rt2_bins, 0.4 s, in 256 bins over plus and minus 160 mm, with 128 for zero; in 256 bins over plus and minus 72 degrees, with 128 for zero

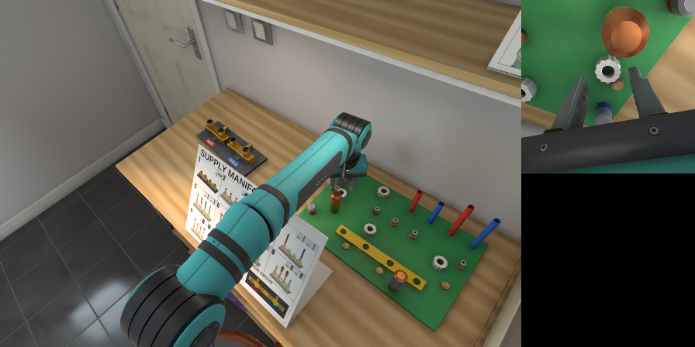R 731 141 62, 0 0 -100, -73 69 0, 46. Base. Camera 269 -177 833, 32 54 -78, 76 -64 -13

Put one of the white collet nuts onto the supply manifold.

0 128 128 118 128 128 128 148 128 128 128
